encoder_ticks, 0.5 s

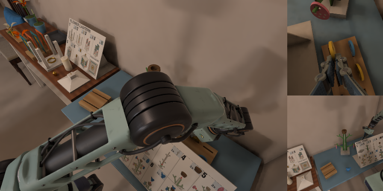R joints 29 52 7 79 20 63 -130, 559 -124 126, -2 44 -90, 100 6 1, 5. Torso joints 410. Base. Camera 189 -236 780, 45 47 -76, 73 -68 1
2377,2640,2123,2948,2278,2767,574,5,410,0,0,2048

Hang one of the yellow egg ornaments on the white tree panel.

2275,2676,2090,2788,2326,2798,793,0,410,0,0,2048
